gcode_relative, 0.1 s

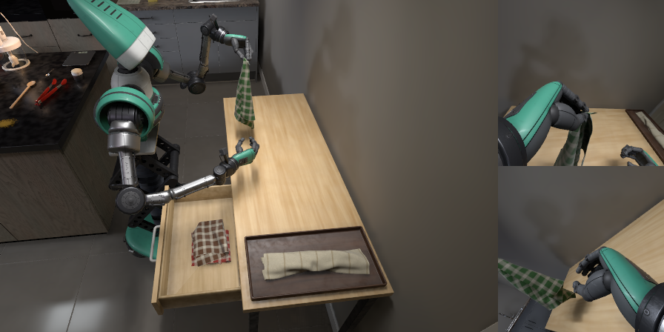R 465 -158 1044, 11 99 0, 99 -11 0, 18, tips 16 32 123, 21 64 125, 4 67 125, -13 67 122, -27 69 109. L 497 88 1290, 26 -75 -61, -97 -18 -18, 0, tips 15 -38 124, 23 -50 126, 4 -48 125, -13 -47 122, -28 -49 110. Base. Camera 354 -1139 1863, 9 71 -70, 99 -12 0

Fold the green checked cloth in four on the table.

T1 G91 G1 X2.5 Y3.0 Z0.3 A0.0 B0.0 C0.0 S17.6
T1 M100 (thumb) -0.2 -0.9 0.5
T1 M100 (index) 0.0 1.3 0.8
T2 G91 G1 X2.5 Y-0.6 Z-0.2 A-0.6 B0.2 C2.4 S0.0
